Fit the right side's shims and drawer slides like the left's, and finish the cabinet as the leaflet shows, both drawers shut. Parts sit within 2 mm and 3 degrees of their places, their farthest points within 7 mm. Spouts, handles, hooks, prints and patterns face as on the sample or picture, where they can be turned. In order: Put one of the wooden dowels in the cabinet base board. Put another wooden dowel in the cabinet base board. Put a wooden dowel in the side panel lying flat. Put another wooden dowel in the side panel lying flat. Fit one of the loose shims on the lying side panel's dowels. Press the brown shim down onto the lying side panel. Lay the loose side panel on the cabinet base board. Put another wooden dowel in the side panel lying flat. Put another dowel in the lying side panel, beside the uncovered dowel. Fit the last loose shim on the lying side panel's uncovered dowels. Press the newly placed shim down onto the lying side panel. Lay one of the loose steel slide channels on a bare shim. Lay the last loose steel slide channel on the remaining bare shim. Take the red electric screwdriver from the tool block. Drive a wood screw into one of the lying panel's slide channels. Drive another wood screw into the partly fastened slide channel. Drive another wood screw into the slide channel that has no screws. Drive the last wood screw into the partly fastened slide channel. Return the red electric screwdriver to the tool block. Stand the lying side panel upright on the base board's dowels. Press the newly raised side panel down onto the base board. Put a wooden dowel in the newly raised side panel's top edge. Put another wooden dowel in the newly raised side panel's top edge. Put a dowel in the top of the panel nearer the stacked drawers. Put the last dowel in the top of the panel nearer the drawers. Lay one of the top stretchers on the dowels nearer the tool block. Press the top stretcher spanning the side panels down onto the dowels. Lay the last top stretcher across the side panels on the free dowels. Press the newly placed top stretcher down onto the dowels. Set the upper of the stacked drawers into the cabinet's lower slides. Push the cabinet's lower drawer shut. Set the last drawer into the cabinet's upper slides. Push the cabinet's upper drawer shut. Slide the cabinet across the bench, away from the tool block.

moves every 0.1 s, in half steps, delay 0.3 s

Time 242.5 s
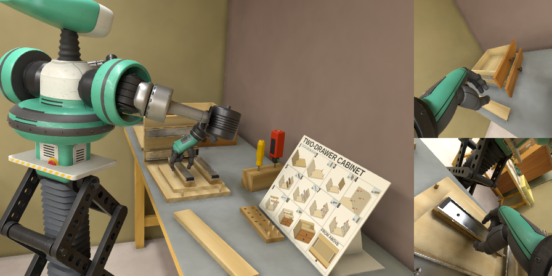C516 R482638617495598519406502466030t515515625i515578625m506543574r490540566l479539560e514571541 L429586704528595514455526414012t516467625i524439625m507440625r490460566l479461560e322558654

R500474500
R500464500
R500462500
R500476500
R500490500
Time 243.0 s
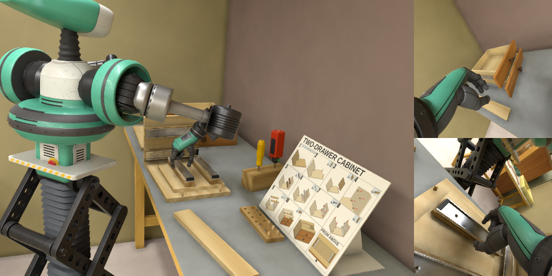C516 R482634617495598519406502466030t515515625i515578625m506543574r490540566l479539560e515570540 L429586704528595514455526414012t516467625i524439625m507440625r490460566l479461560e322558654

hold
hold
hold
Rt500497501i500504501m500500505r500500501
Rt500489501i502513501m499503521r500498512l501499504
